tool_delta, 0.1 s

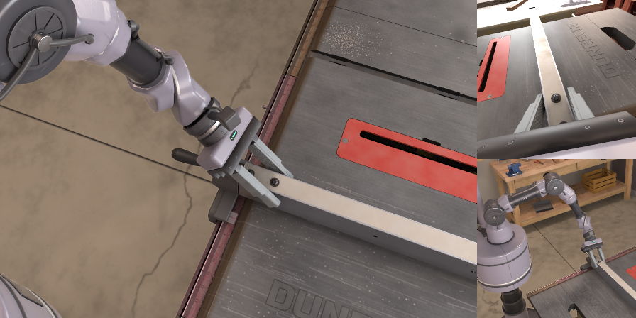R 62 766 334, 68 62 -40, -45 -8 -89, 43. Camera 1684, 0 89 45, 100 1 0

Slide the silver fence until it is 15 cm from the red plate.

R499537505492500501492
